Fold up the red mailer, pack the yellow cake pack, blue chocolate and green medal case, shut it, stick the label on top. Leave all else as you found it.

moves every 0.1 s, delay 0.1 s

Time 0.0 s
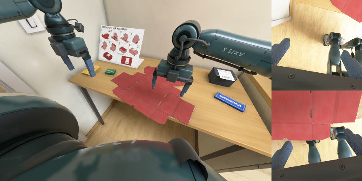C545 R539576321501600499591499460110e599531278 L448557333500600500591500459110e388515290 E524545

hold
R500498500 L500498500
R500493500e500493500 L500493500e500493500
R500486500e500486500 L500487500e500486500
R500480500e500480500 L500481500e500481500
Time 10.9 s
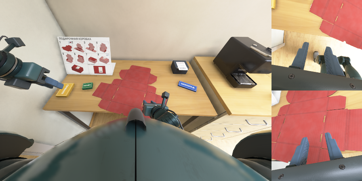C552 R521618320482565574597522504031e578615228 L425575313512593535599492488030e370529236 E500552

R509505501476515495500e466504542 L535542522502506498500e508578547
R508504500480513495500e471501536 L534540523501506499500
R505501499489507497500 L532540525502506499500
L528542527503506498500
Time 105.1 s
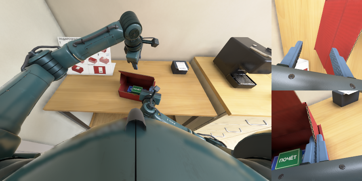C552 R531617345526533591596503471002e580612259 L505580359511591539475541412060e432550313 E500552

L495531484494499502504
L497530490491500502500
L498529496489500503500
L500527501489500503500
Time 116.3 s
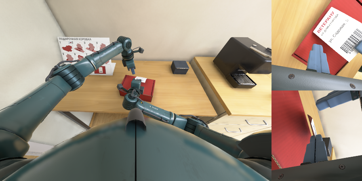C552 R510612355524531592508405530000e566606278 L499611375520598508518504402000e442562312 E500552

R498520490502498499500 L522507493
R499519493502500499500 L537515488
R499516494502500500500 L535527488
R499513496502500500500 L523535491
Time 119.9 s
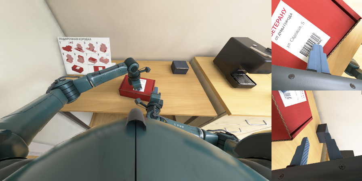C552 R534615337524525594507403524034e593606263 L508626351520598508518505402000e434575306 E500552

L492460501500500500500
L481456502
L469462502
L461467503
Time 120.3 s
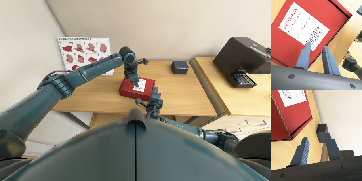C552 R534615337524525594507403524034e592606263 L502611351520598509518505402029e430570308 E500552

L462472503
L476484501
hold
hold
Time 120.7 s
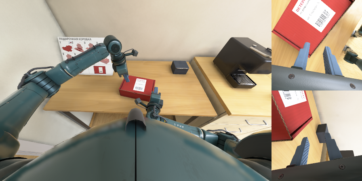C552 R534614338524525594506403524034e593606263 L490601351521597508518505402030e419565306 E500552

hold
hold
R502498499500500500516
R514487493
R528475486e529487494
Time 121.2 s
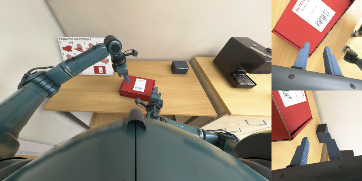C552 R535614337524525594507403524038e593606263 L490601351520598508518505402030e419565306 E500552

R535469483e536482492
R532470484e533481491
R520481490
hold
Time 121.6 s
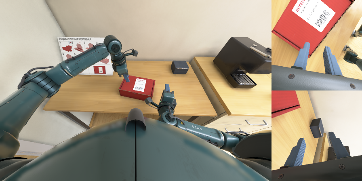C552 R547603331524525594507403524050e606600260 L490601352520598508518505402030e419565306 E500552

hold
hold
hold
R500500499
hold
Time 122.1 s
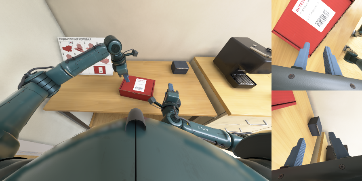C552 R549601330524525594507403524050e608599259 L490602352520598508518505402030e419565306 E500552

R500500500
hold
hold
hold
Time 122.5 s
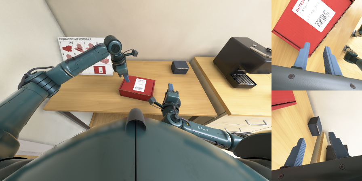C552 R549601330524525594507403524050e608599259 L490602352520598508518505402030e419565306 E500552

hold
hold
hold
hold
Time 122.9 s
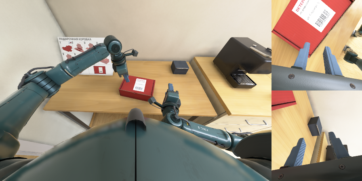C552 R549601330524525594507403524050e608599259 L490602352520598508518505402030e419565306 E500552

done
